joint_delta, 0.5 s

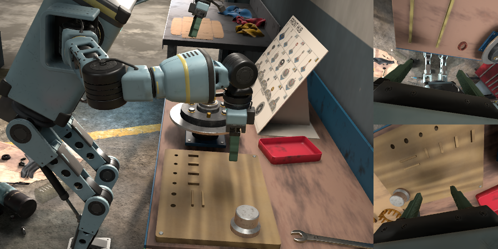R joints 114 72 -78 86 -93 94 19, 513 -519 117, 5 -1 -100, 10 99 0, 70. L joints 132 56 -88 110 -57 95 -121, 419 226 210, -24 -28 -93, 5 -96 27, 110. Torso joints 381. Base. Camera 346 -1474 654, 4 89 -45, 100 -1 7

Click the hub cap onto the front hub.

R481460501224471449422500 B500500500
